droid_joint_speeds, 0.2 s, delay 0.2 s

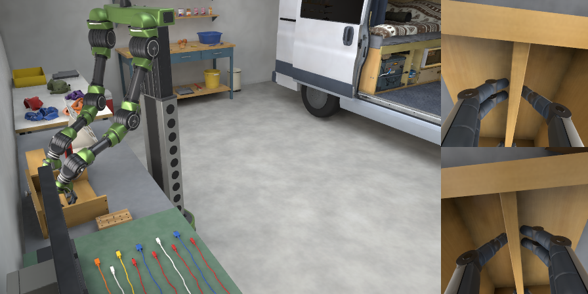R joints -30 22 57 -30 -45 -119, 598 57 74, 5 16 -99, -98 20 -2, 18, tips 0 -18 146, 12 17 146, -12 18 146. L joints 12 22 56 32 -46 144, 642 272 73, -1 -18 -98, 98 -19 2, 17, tips 0 16 146, 12 -18 147, -12 -18 146. Torso joints 750. Base. Camera 1099 1798 1045, -63 -64 -43, -71 70 -1

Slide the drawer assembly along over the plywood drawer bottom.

[0.00, 0.00, 0.00, 0.00, 0.00, 0.00, 1.00, 0.000, 0.034, -0.021, 0.000, -0.023, -0.013, 0.000, -0.023, -0.013, 0.00, 0.00, 0.00, 0.00, 0.00, 0.00, 1.00, 0.000, -0.068, -0.044, 0.000, 0.049, -0.026, 0.000, 0.049, -0.025, 0.000, 0.000, 0.000, 0.00]
